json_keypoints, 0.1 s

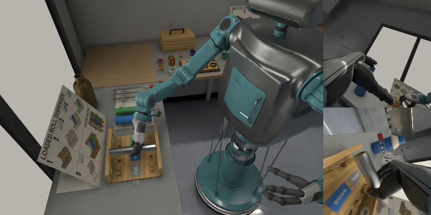R 607 -52 901, 49 -3 -87, 25 96 10, 30, tips 15 25 124, 22 69 126, 4 70 125. L 268 320 1063, 61 -79 -7, -73 -53 -43, 96, tips 15 12 123, 21 -106 124, 4 -106 125. Base. Camera 650 472 1660, -24 -66 -71, -93 37 -4
{"right": {"points": [548.9, -48.0, 1006.0, 601.1, -76.0, 898.7, 613.7, -27.7, 903.9], "thumb": [15.3, 24.5, 124.2], "index": [21.6, 69.1, 125.6], "middle": [3.9, 70.3, 124.8]}, "left": {"points": [194.2, 414.5, 1071.2, 225.6, 289.2, 1038.3, 310.3, 351.2, 1087.6], "thumb": [15.1, 11.9, 123.1], "index": [21.2, -105.6, 124.3], "middle": [4.1, -106.1, 125.3]}, "base": [0.0, 0.0, 0.000]}

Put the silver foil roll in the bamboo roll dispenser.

{"right": {"points": [556.2, -17.8, 1005.8, 610.5, -38.2, 899.3, 619.3, -4.4, 903.1], "thumb": [15.9, 36.5, 121.7], "index": [21.1, 60.4, 123.7], "middle": [4.0, 65.3, 123.4]}, "left": {"points": [194.1, 414.6, 1071.1, 225.5, 289.3, 1038.2, 310.2, 351.3, 1087.5]}}
